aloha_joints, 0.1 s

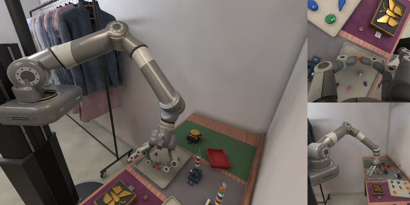R joints -32 66 -49 97 21 58 151, 572 -116 936, -20 -30 -93, -96 27 12, 8, tips 0 -18 158, 30 113 165, 0 13 160, -30 114 166. Torso joints 913. Base. Camera 588 -534 1431, -6 90 -42, 100 6 0
[-0.558, 1.152, -0.861, 1.685, 0.372, 1.004, 2.633, 0.05, 0.000, -0.018, 0.158, 0.030, 0.113, 0.165, 0.000, 0.013, 0.160, -0.030, 0.114, 0.166, 0.913, 0.000, 0.000, 0.000]

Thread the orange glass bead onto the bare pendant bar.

[-0.566, 1.115, -0.861, 1.666, 0.323, 0.985, 2.545, 0.03, 0.000, -0.017, 0.157, 0.030, 0.114, 0.165, 0.000, 0.011, 0.159, -0.030, 0.114, 0.166, 0.913, 0.000, 0.000, 0.000]
